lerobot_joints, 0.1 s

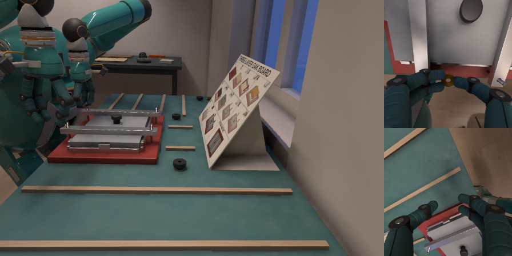R joints 89 92 -36 103 102 -110 -140, 468 -380 982, 0 -1 -100, -100 5 0, 36, tips 0 -27 145, 12 26 147, -12 26 147. L joints 147 26 -89 105 -64 73 38, 320 -114 915, 0 1 -100, 38 -92 0, 13, tips 0 17 130, 12 -12 130, -12 -13 131. Torso joints 366. Base. Camera 927 -777 1178, -31 88 -36, 94 34 4
{"right_j1.pos": 89.4, "right_j2.pos": 92.4, "right_j3.pos": -35.6, "right_j4.pos": 102.7, "right_j5.pos": 102.0, "right_j6.pos": -109.9, "right_j7.pos": -139.6, "right_grip.pos": 28, "right_thumb_x.pos": 0.0, "right_thumb_y.pos": -26.8, "right_thumb_z.pos": 145.1, "right_index_x.pos": 11.5, "right_index_y.pos": 25.9, "right_index_z.pos": 146.8, "right_middle_x.pos": -11.5, "right_middle_y.pos": 26.2, "right_middle_z.pos": 146.5, "left_j1.pos": 146.7, "left_j2.pos": 25.5, "left_j3.pos": -89.0, "left_j4.pos": 105.4, "left_j5.pos": -64.5, "left_j6.pos": 73.0, "left_j7.pos": 37.9, "left_grip.pos": 10, "left_thumb_x.pos": 0.0, "left_thumb_y.pos": 17.0, "left_thumb_z.pos": 129.8, "left_index_x.pos": 11.5, "left_index_y.pos": -12.2, "left_index_z.pos": 130.0, "left_middle_x.pos": -11.5, "left_middle_y.pos": -13.4, "left_middle_z.pos": 130.6, "t1.pos": 366.3, "forward.pos": 0.0, "left.pos": 0.0, "turn_left.pos": 0.0}

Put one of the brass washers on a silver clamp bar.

{"right_j1.pos": 89.2, "right_j2.pos": 92.4, "right_j3.pos": -35.5, "right_j4.pos": 102.8, "right_j5.pos": 102.1, "right_j6.pos": -109.8, "right_j7.pos": -139.6, "right_grip.pos": 29, "right_thumb_x.pos": 0.0, "right_thumb_y.pos": -26.2, "right_thumb_z.pos": 145.1, "right_index_x.pos": 11.5, "right_index_y.pos": 25.5, "right_index_z.pos": 146.8, "right_middle_x.pos": -11.5, "right_middle_y.pos": 25.5, "right_middle_z.pos": 146.4, "left_j1.pos": 146.8, "left_j2.pos": 15.8, "left_j3.pos": -88.5, "left_j4.pos": 90.9, "left_j5.pos": -63.5, "left_j6.pos": 75.2, "left_j7.pos": 33.8, "left_grip.pos": 0, "left_thumb_x.pos": 0.0, "left_thumb_y.pos": 13.2, "left_thumb_z.pos": 127.9, "left_index_x.pos": 11.5, "left_index_y.pos": -11.1, "left_index_z.pos": 129.6, "left_middle_x.pos": -11.5, "left_middle_y.pos": -9.8, "left_middle_z.pos": 129.4, "t1.pos": 366.6, "forward.pos": 0.0, "left.pos": -0.3, "turn_left.pos": 0.0}
